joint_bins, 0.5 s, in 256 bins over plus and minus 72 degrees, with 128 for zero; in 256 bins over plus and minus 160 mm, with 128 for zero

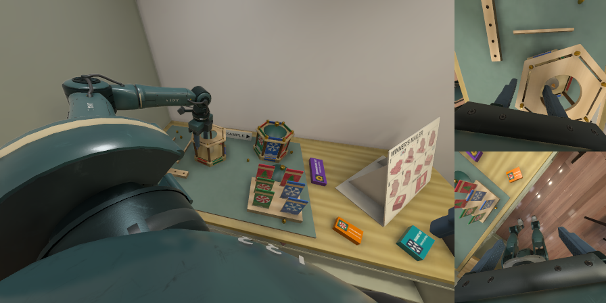R joints 120 41 -88 119 -60 97 -99, 330 -125 398, 0 0 -100, 0 -100 0, 110. L joints 86 89 -101 96 -96 80 -62, 354 537 149, -6 8 -99, 94 33 -3, 53. Torso joints 482. Base. Head 48 44. Camera 84 61 594, 48 54 -69, 74 -67 0

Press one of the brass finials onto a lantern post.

128 128 128 128 128 128 128 255 132 131 138 115 123 140 93 80 128 128 128 128 128 128
